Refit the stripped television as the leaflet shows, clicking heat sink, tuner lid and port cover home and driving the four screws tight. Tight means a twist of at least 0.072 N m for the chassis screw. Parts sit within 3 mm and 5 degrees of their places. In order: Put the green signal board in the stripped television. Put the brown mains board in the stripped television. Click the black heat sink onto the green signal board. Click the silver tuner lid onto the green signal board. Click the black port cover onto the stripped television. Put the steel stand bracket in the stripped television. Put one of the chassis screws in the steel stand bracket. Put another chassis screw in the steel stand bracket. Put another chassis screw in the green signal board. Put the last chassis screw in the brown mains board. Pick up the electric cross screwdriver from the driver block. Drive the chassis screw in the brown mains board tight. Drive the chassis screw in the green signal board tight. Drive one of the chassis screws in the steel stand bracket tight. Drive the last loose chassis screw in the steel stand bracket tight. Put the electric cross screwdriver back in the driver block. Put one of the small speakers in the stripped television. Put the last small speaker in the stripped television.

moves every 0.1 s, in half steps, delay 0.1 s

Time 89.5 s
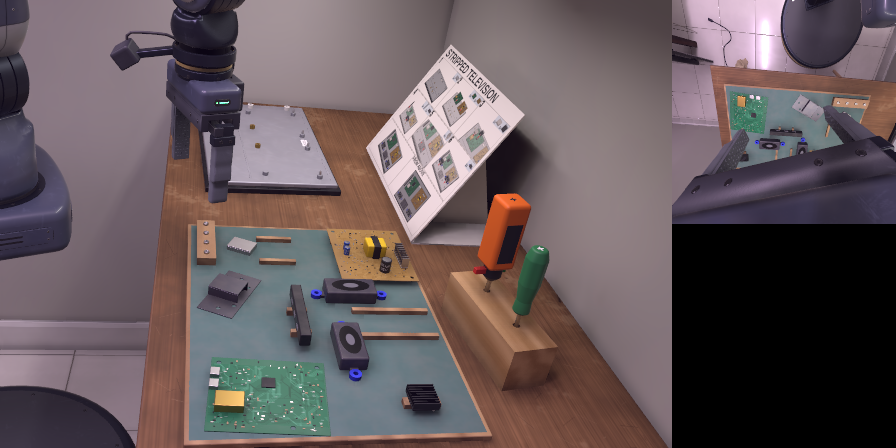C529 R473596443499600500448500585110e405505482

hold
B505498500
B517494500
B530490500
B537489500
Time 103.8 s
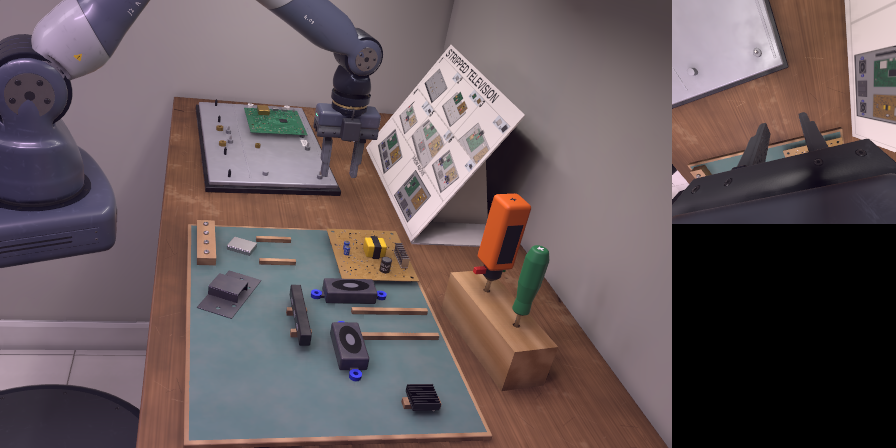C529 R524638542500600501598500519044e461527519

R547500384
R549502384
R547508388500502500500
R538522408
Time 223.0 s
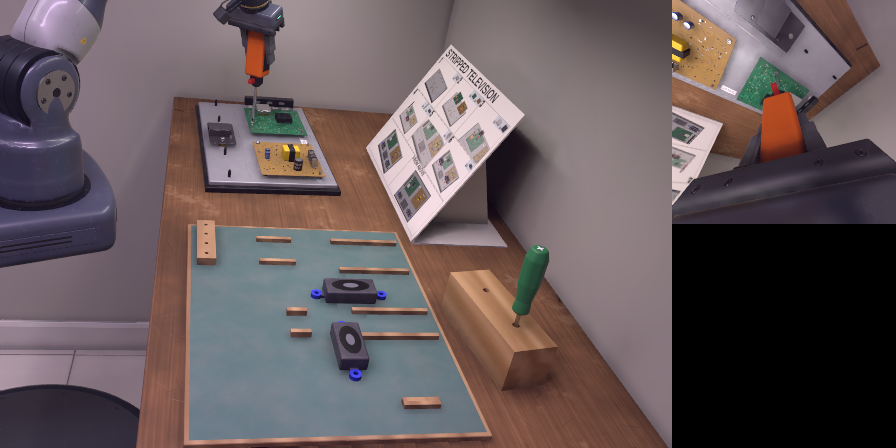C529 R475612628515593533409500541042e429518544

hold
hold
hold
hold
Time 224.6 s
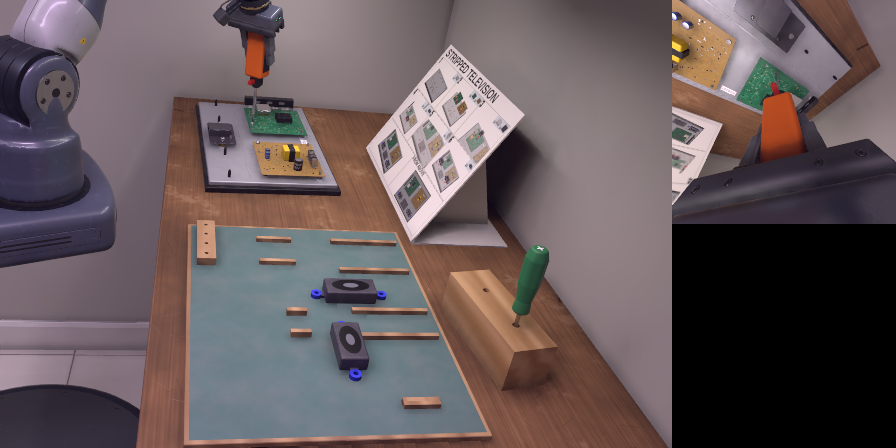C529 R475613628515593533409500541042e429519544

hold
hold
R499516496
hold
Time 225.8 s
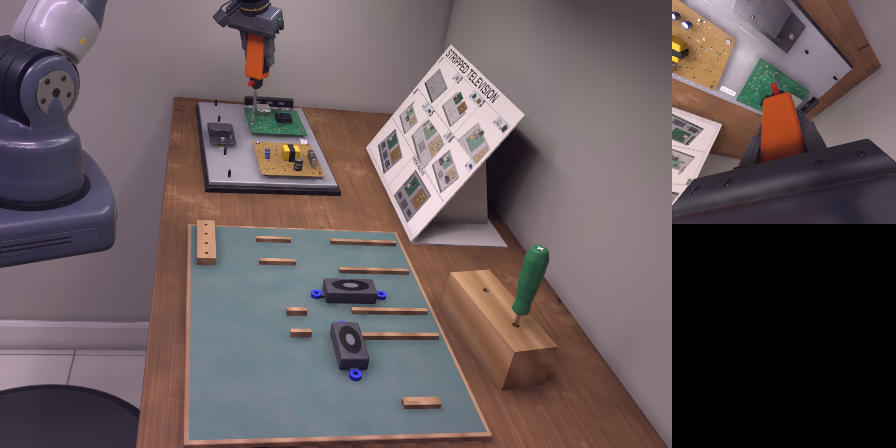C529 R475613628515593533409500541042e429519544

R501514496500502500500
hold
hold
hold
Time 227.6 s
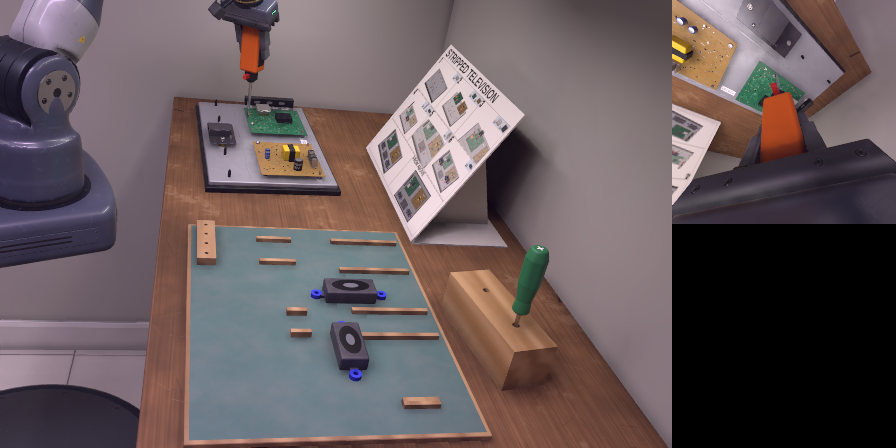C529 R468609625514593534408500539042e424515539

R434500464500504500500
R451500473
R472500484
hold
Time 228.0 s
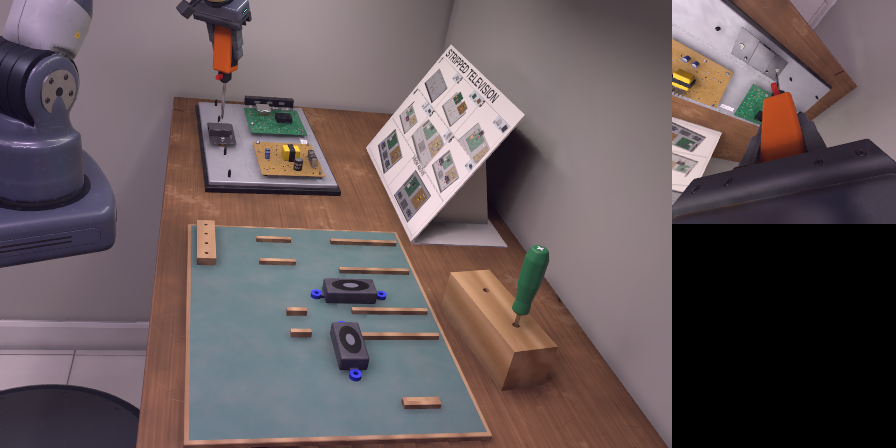C529 R457610619515593533409500541042e418511534

hold
hold
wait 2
R500502498
R500508500
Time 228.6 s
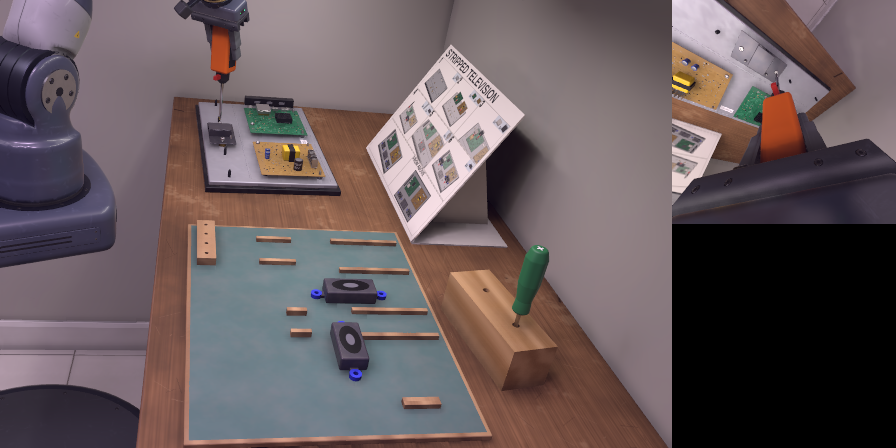C529 R457610619515593533409500541042e419511534

R498514498
R498518498
R501512496
hold
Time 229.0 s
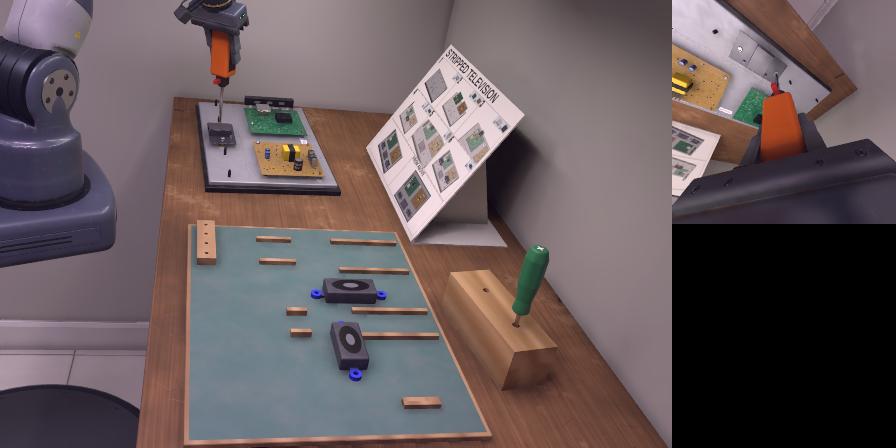C529 R457612620515593534409500541042e419511535

R500512498
hold
hold
hold
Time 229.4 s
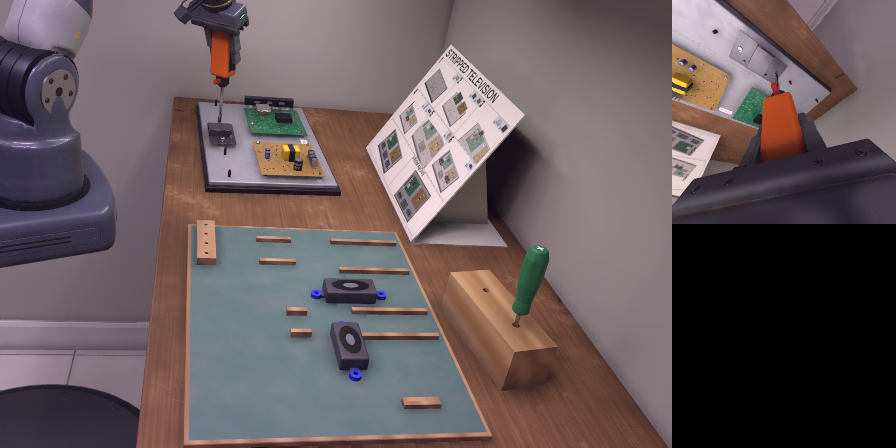C529 R457612620515593534409500541042e419511535

hold
R498512498
hold
R500514498
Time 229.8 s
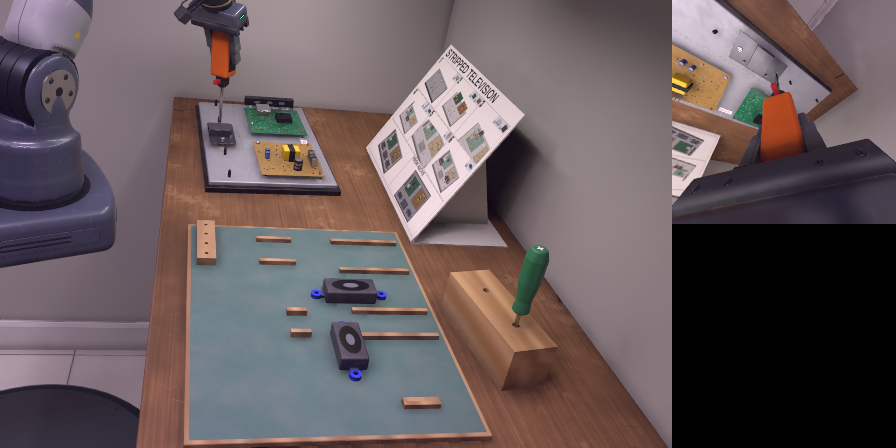C529 R457612620515593534409500541042e419512536

R501514496500502502500
hold
hold
hold
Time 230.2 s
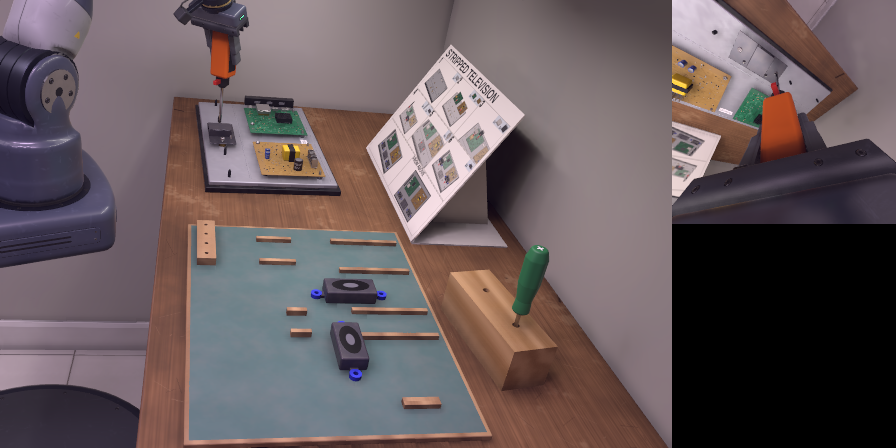C529 R457612620515593534409500541042e419512536

hold
R498514498
hold
hold
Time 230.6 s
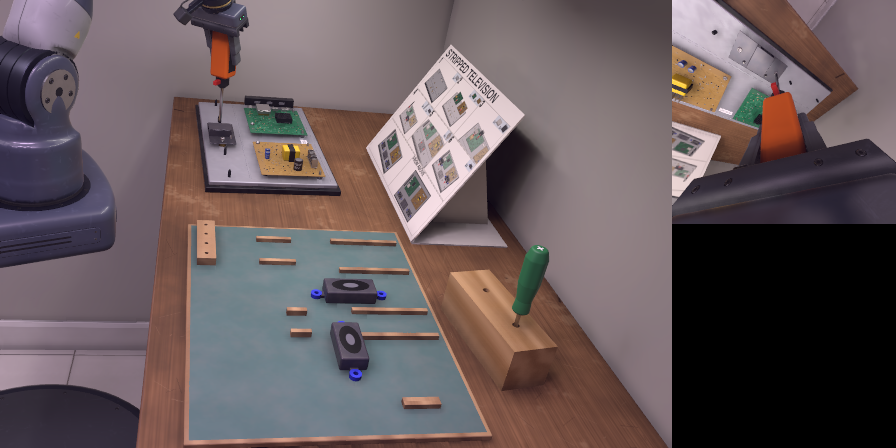C529 R457613620515593534409500541042e419512536

R500514498
hold
hold
hold
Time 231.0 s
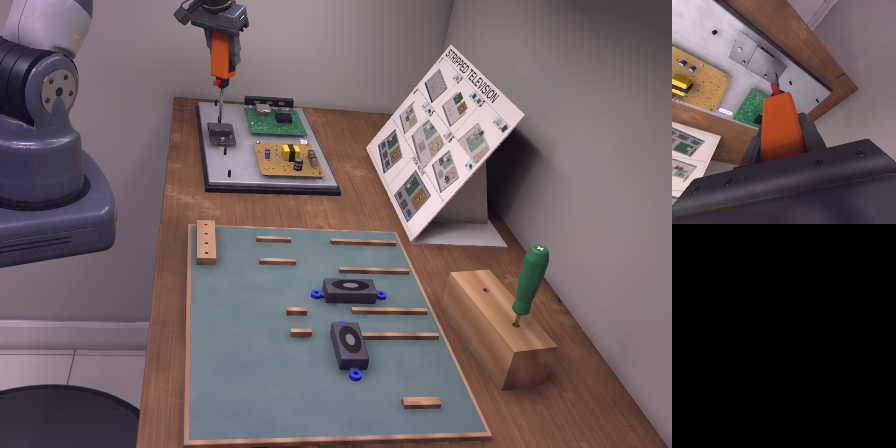C529 R457613620515593533409500541042e419512536

R498514498
hold
hold
hold
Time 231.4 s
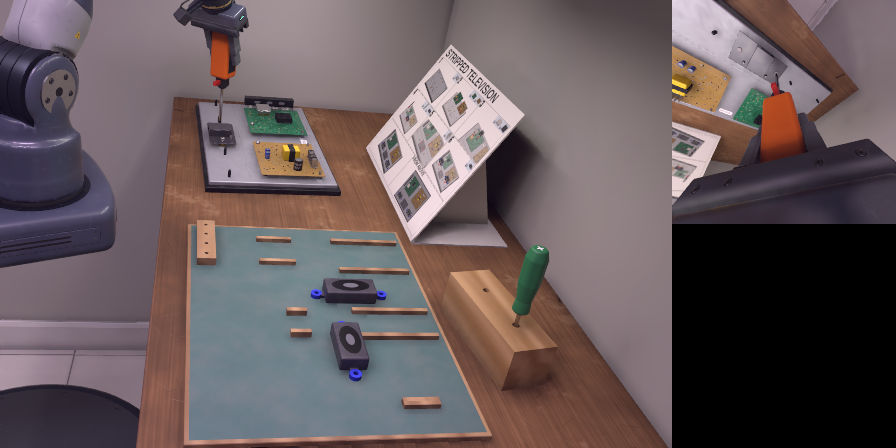C529 R457613620515593533409500541042e419512536

hold
hold
hold
hold
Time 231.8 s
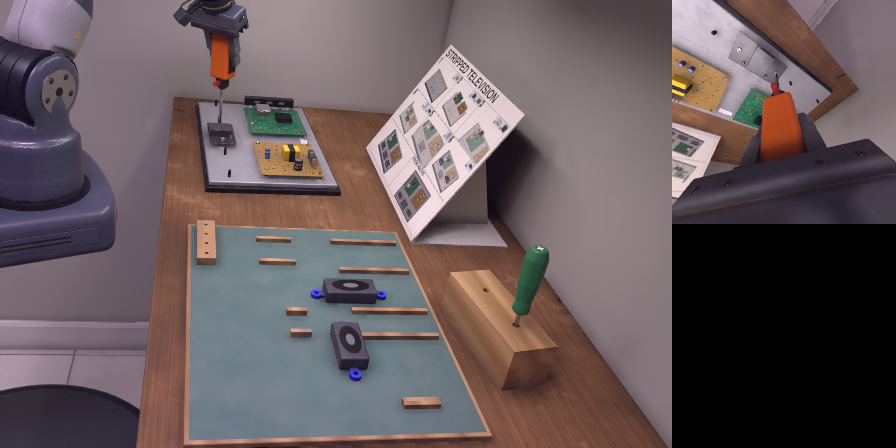C529 R457613620515593533409500541042e419512536

hold
hold
hold
hold
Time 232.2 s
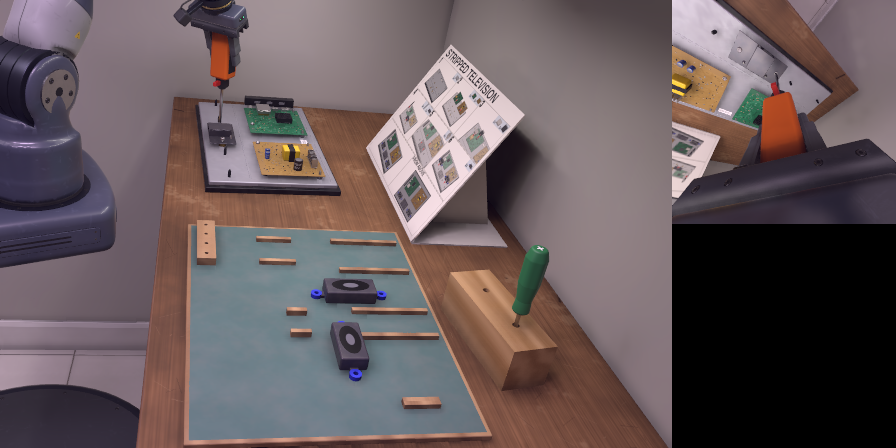C529 R457613620515593533409500541042e419512536

hold
hold
hold
hold
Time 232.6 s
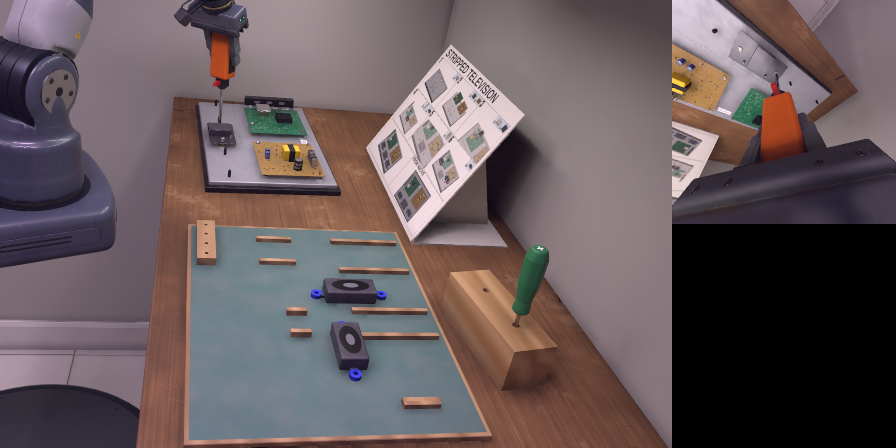C529 R457613620515593533408501539042e419512536

hold
R501504496502500502500
R501498496500494502500
R498490498
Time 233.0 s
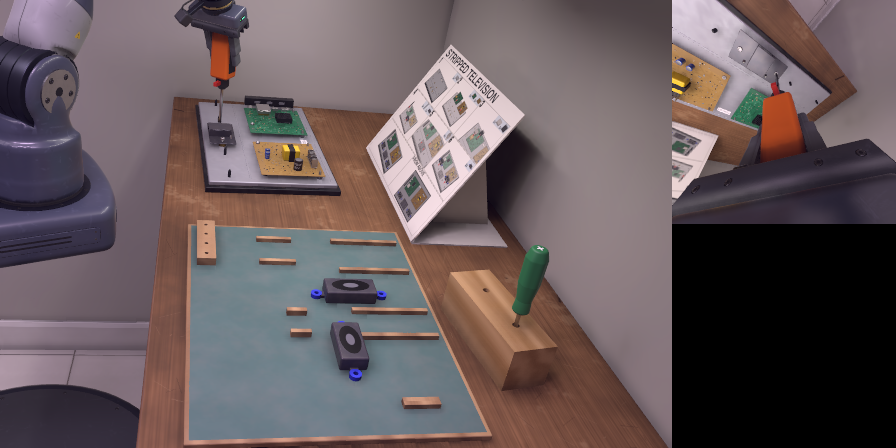C529 R457613620514593534407500537042e419512536

R499480496500498500500
R500468488
R505464477
R511468455500504500500
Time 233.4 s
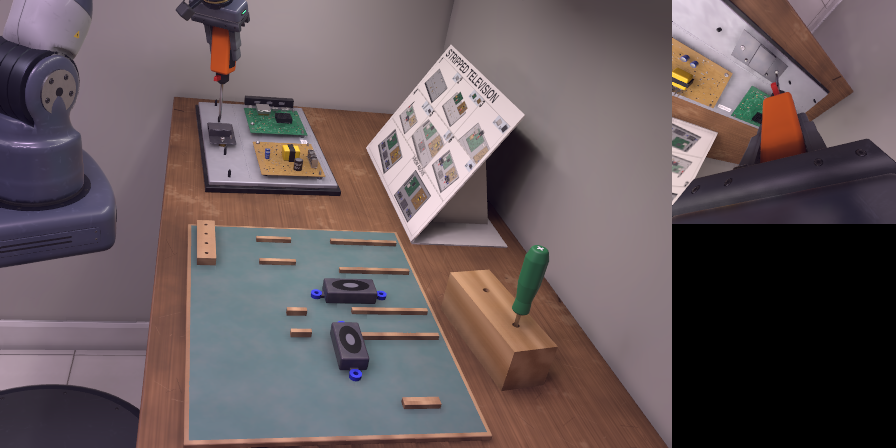C529 R458608618513593534407500536042e418510532

R514478433
R515490425500504500500
R515502425500504500500
R512516445500504500500
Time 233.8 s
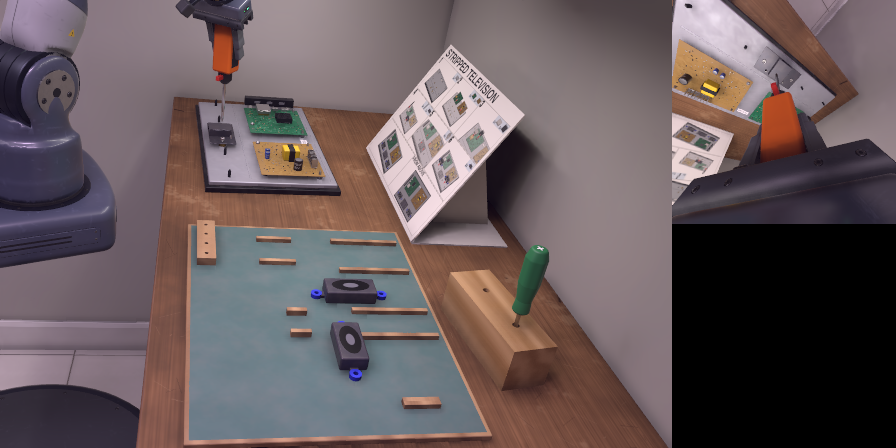C529 R461606603514593534408500540042e416506522

R507522467
R502516486
hold
hold
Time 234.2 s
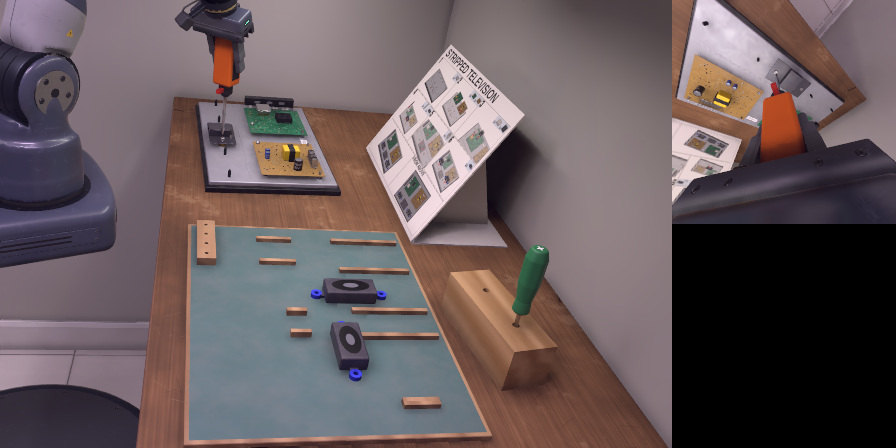C529 R462610599515593533409500540042e416506521

R500496498
hold
hold
hold
R500498498
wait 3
R500502500
R500508500
R500514500
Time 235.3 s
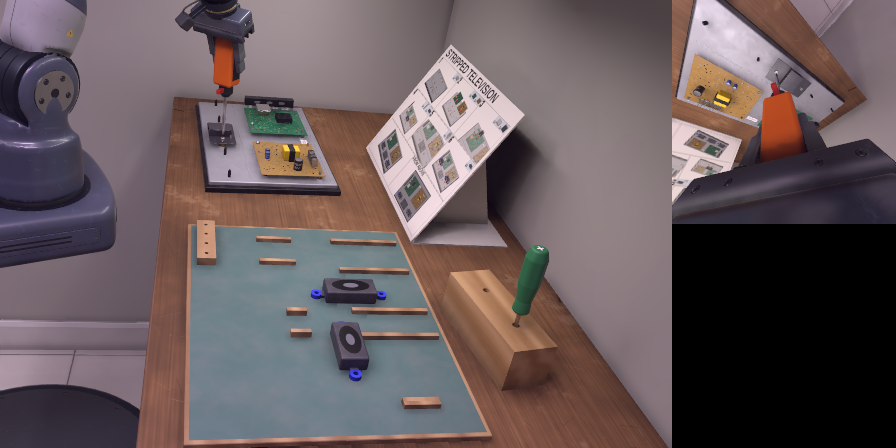C529 R462610599515593534409500540042e417506522

R498516498
R498510498
R500510498
R500510498
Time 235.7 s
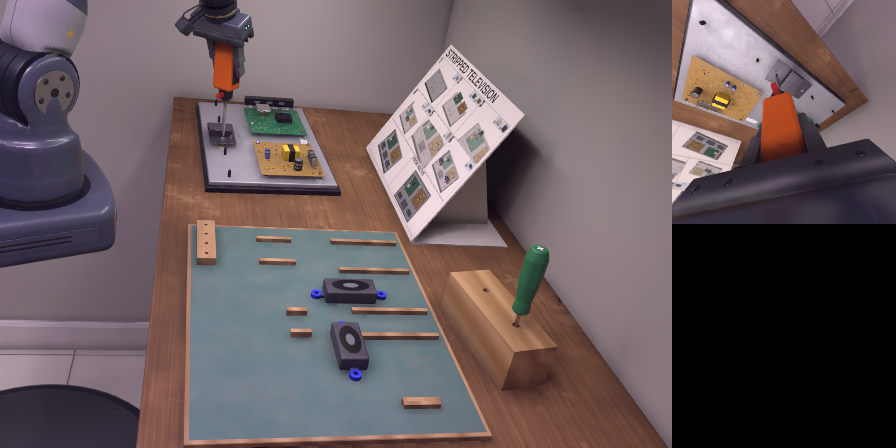C529 R462612599515593534409500540042e417506523

hold
hold
R500512498
hold
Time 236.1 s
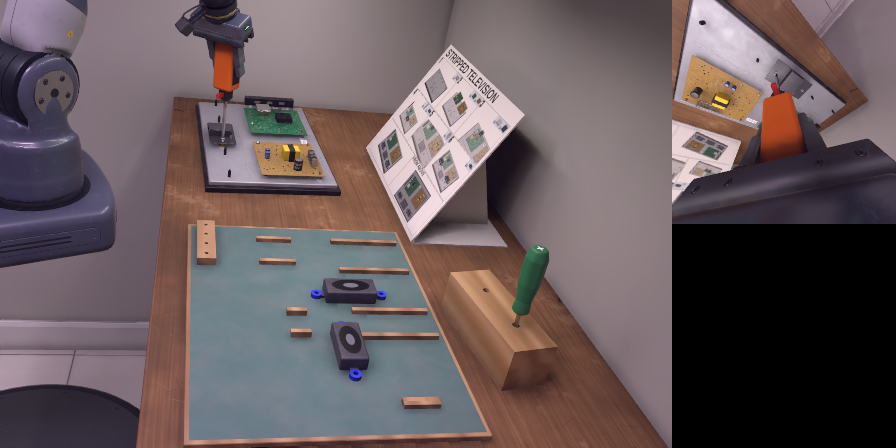C529 R462612599515593534409500540042e417506523

hold
hold
hold
R500512498
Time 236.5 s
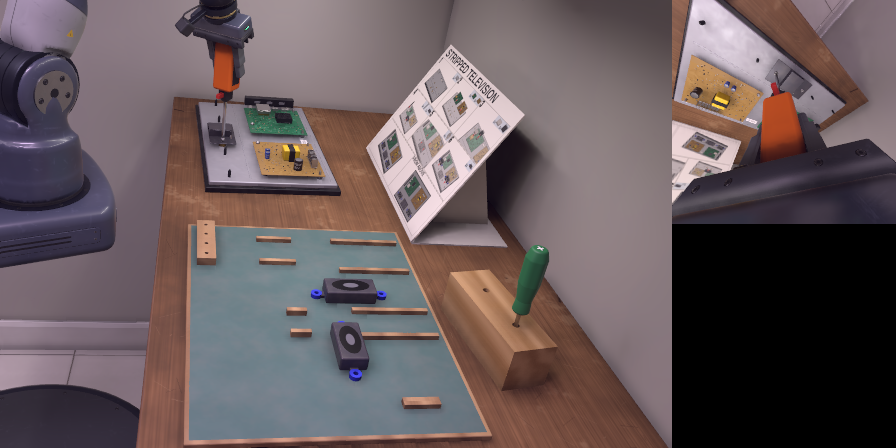C529 R462612599515593534408500540042e417506523

hold
hold
hold
R500512498
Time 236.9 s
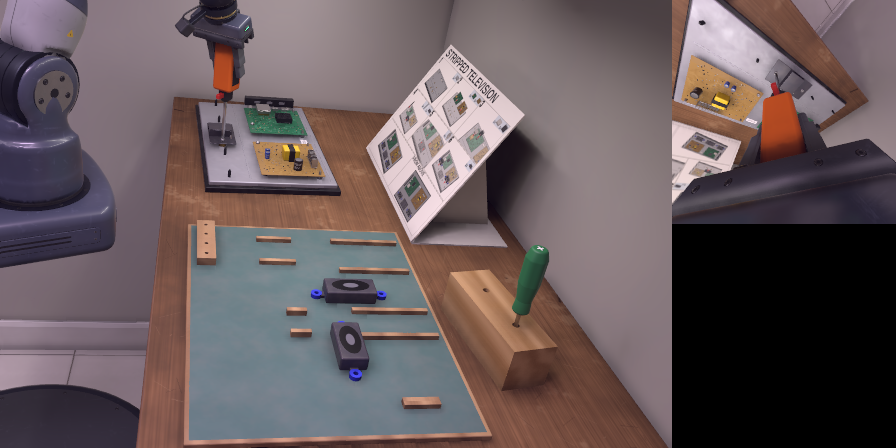C529 R462613599515593534408500540042e418506523

hold
hold
R500512498
hold
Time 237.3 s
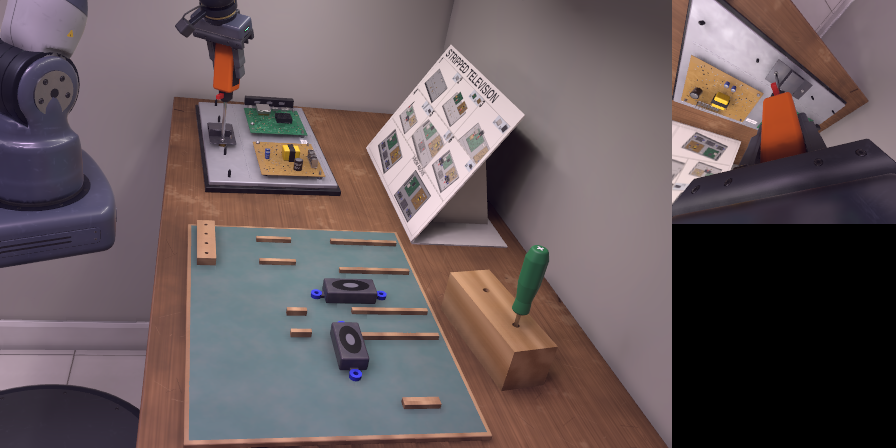C529 R462613599515593534408500540042e418507523

hold
R500512498
hold
hold
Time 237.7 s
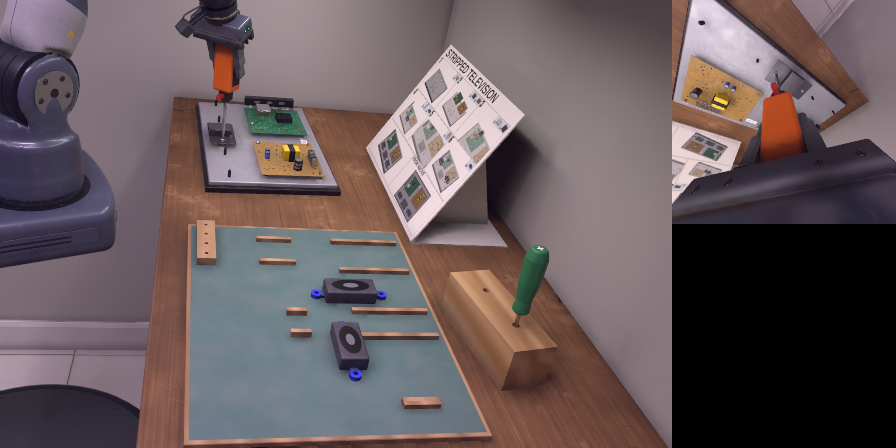C529 R462613599515593534408500540042e418507523

R500512498
hold
hold
hold
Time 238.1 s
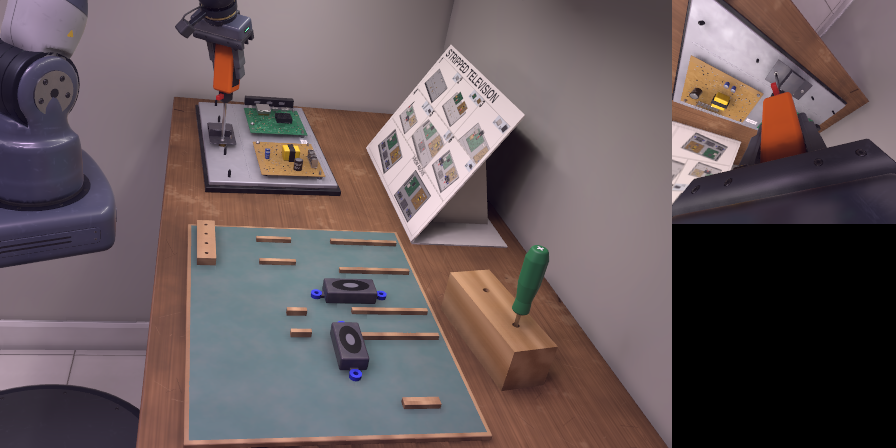C529 R462613599515593534408500540042e418507523

hold
hold
hold
hold
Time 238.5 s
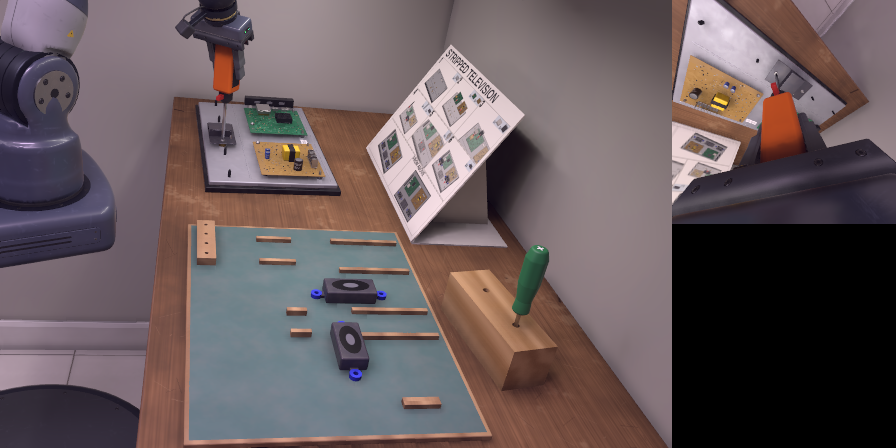C529 R462613599515593534408500540042e418507523

hold
hold
hold
hold
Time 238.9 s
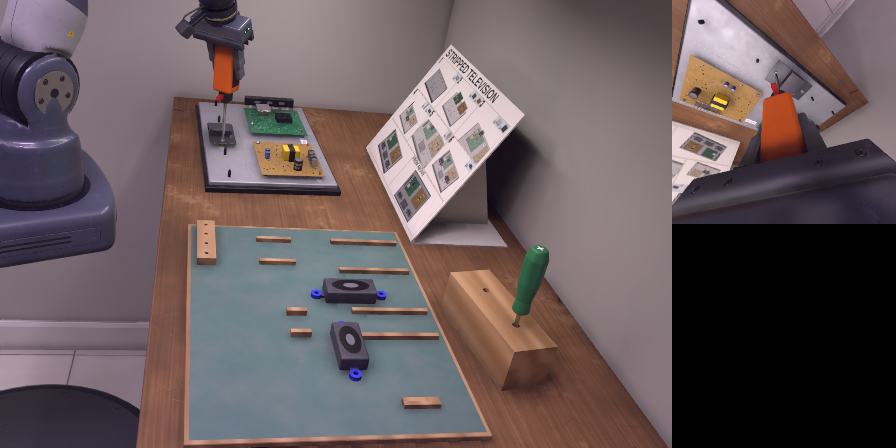C529 R462613599515593534408500539042e418507523

hold
hold
hold
hold
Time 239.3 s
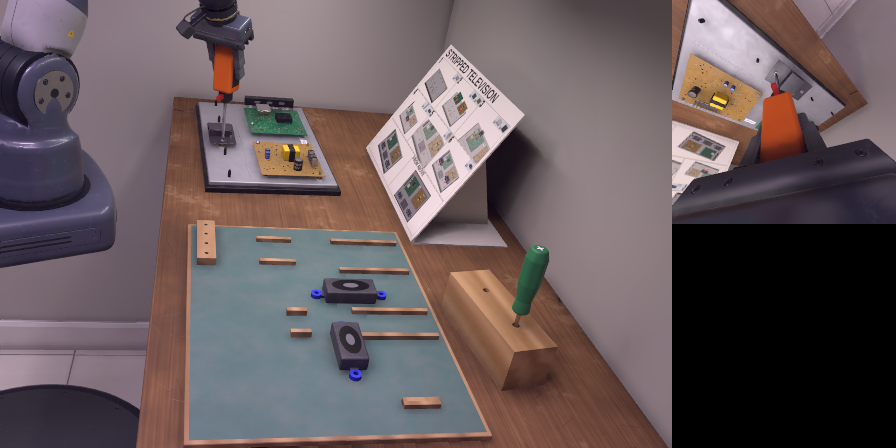C529 R462613599514593534408500538042e418507523

R500504498500500500500
R498498498500494500500
R498490498
R501482496
R505482491
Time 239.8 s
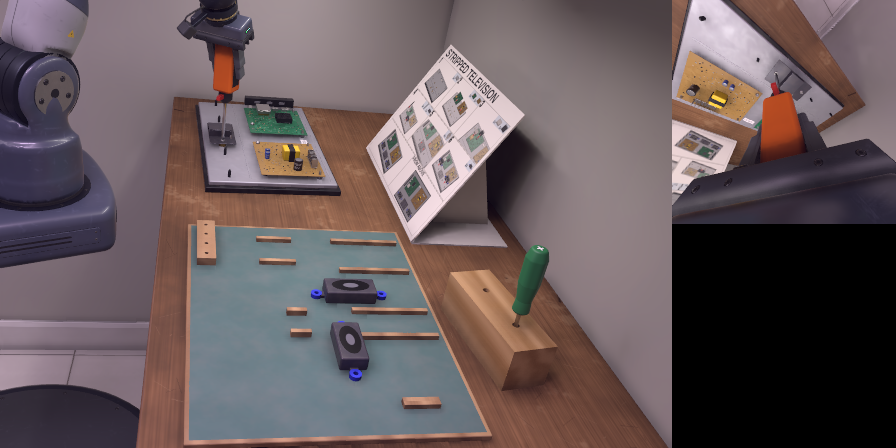C529 R462612599513593534407500536042e417506522

R515488482500502500500
R534490462500508500500
R553486441500512500500
R570482419500514500500
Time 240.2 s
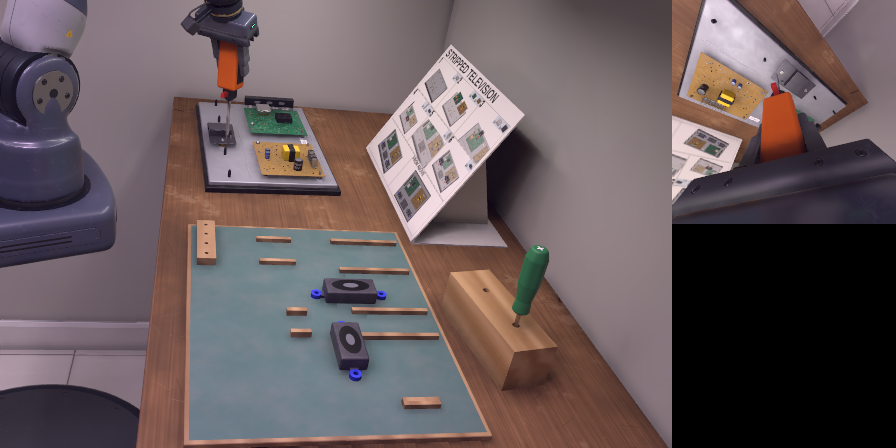C529 R467610594514593534408500540042e418505518

R583480405500518500500
R587480399500520500500
R589480400500520500500
R591480400500518500500
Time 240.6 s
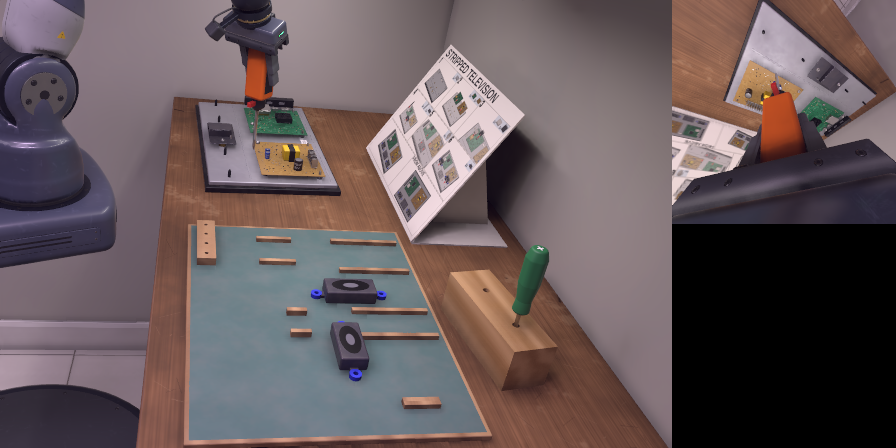C529 R485606574518593532414499551042e420504511

R589480402498518498500
R589480400498520498500
R587480401500520500500
R589478402500518500500
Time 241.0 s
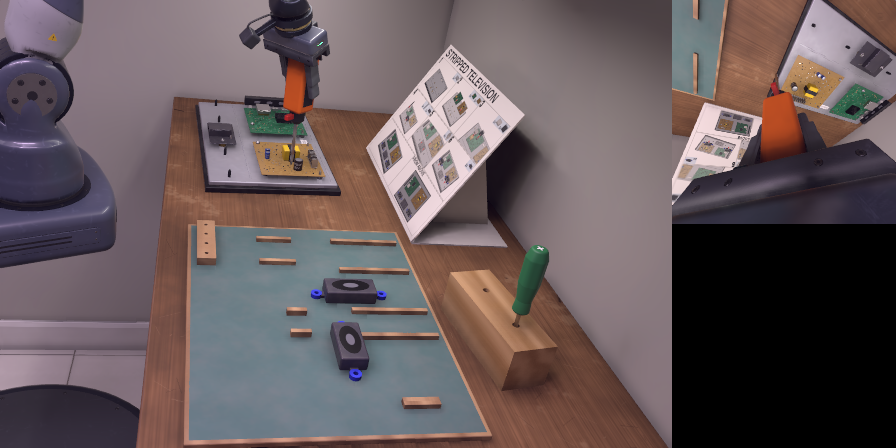C529 R505602553523593529422499563042e425505507

R590478398498518500500
R587480401498520500500
R589480400500520498500
R589480400500520498500
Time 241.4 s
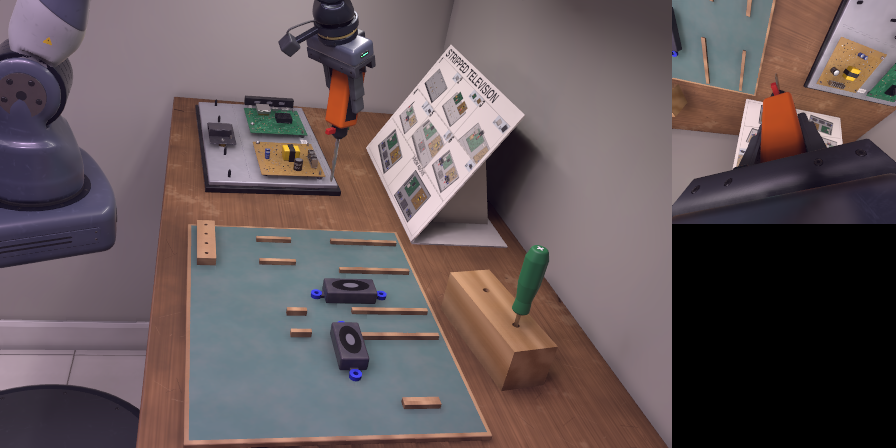C529 R525598531526593525432499573042e435508503

R589478400498520500500
R587480403498518500500
R589480400500518498500
R587478400500520498500
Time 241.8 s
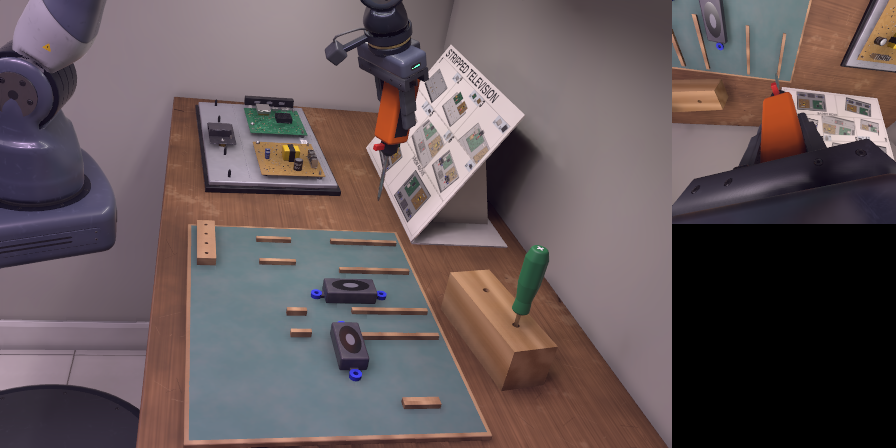C529 R545594510529593521443499582042e448515496

R587478401500520500500
R585480405500518500500
R587484401500518498500
R582496407498518498500
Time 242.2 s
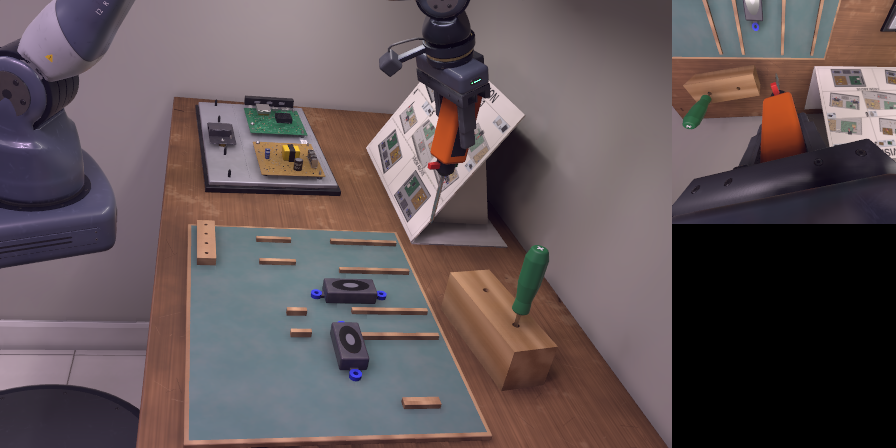C529 R565590488532593517455499590042e465528488

R577510414498518498500
R558532434500514498500
R537554455500508498500
R517546482
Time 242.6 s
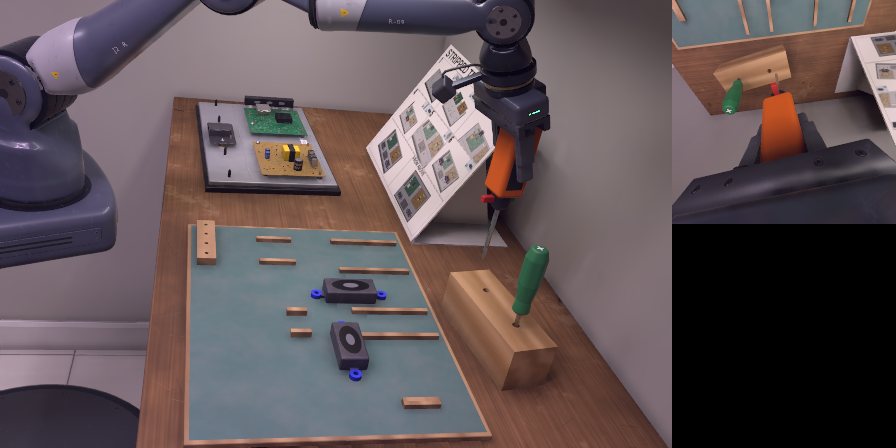C529 R580596471533593513466499594042e478546481

R505524497
R498508502
hold
hold
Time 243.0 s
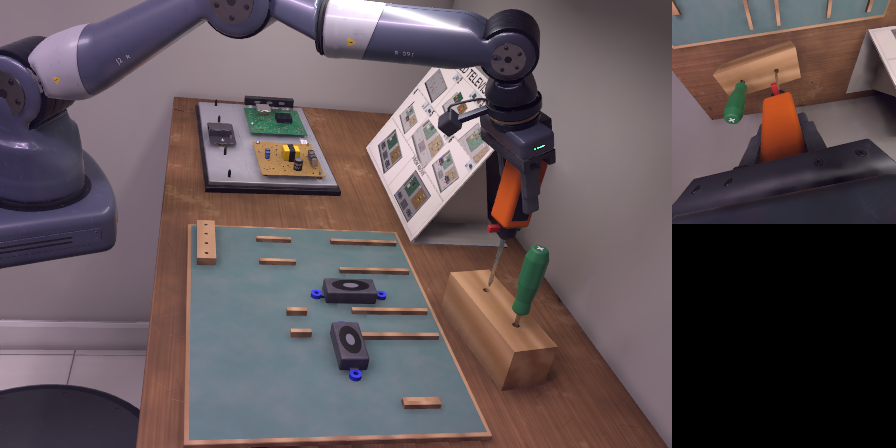C529 R581602470534593513466499594042e478547480

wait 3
R496494499
R494494501
hold
hold
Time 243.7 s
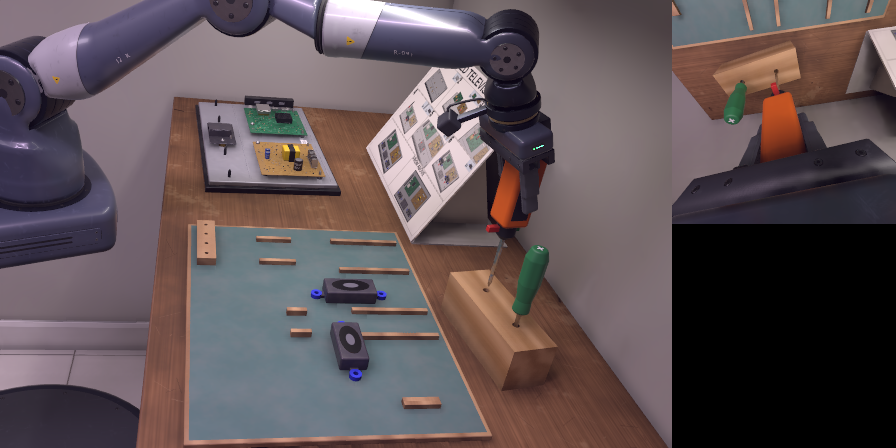C529 R581602470534593513466499594042e478546481

hold
R496504501
R496510501
R496516501
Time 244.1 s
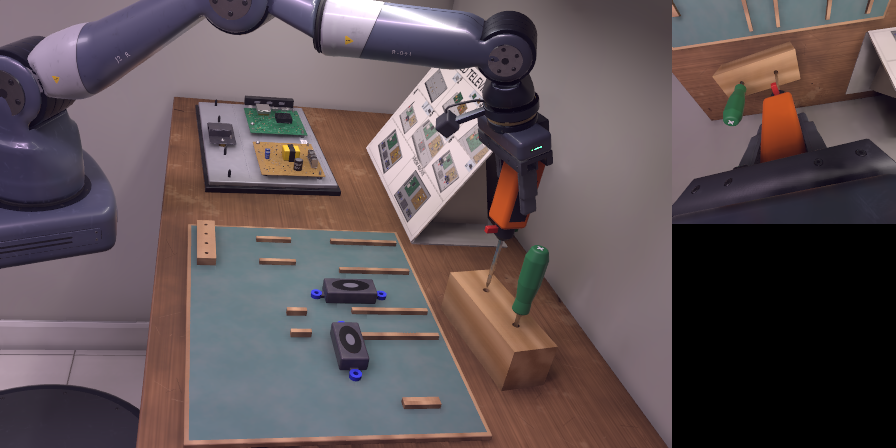C529 R581603470534593513466499594042e478546481

R498520500
R498528500
R496536499
R496544501
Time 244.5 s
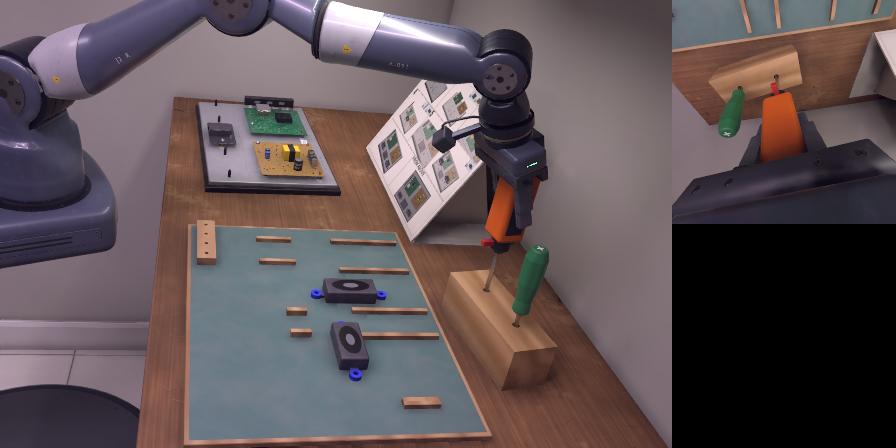C529 R581610470534593513466499594042e478547480

R496548501
R498536500
R498522500
hold
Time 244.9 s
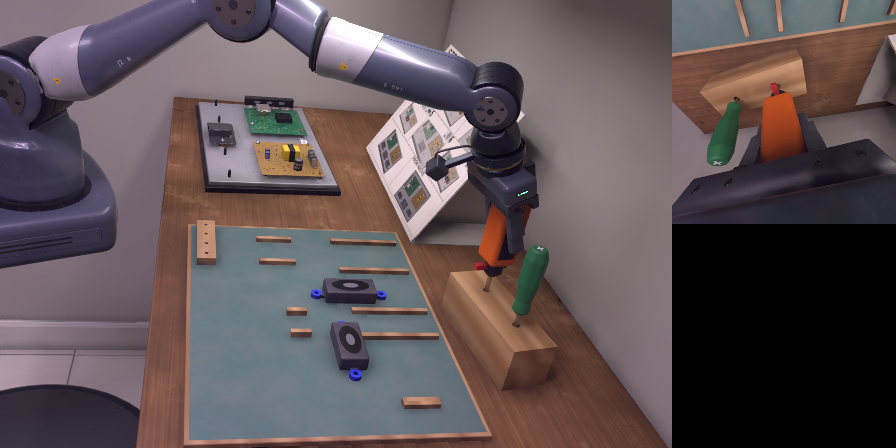C529 R581619470534593513466499594042e479549480

R496500501
hold
hold
R498496500500502500519
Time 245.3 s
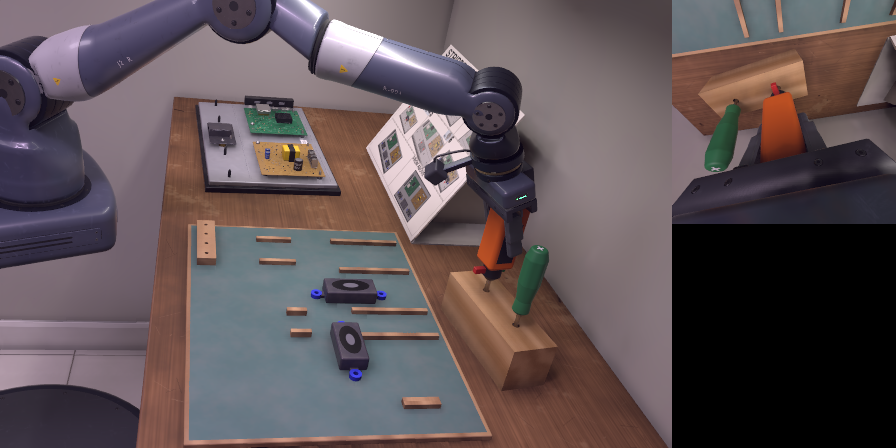C529 R581620470534593513466499594042e479549480

hold
R496496499500500500500
hold
hold
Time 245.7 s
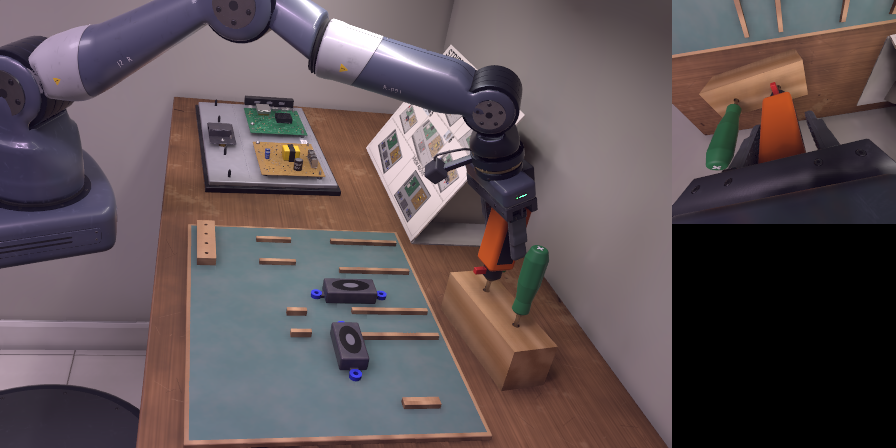C529 R581620470534593513467499594061e479548480

R498500502
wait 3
R498484500
R498468500
R498440500
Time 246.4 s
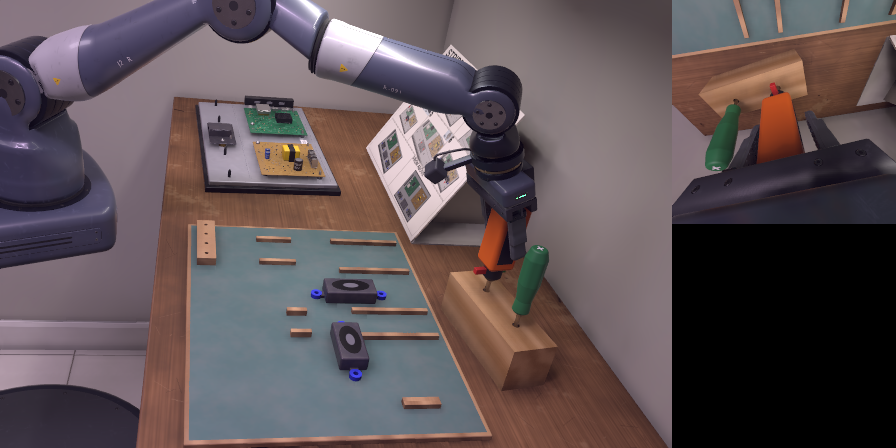C529 R581618470534593513467499594061e479548480

R496418499
R490408501
R479416503499502504500
R453448505497504510500
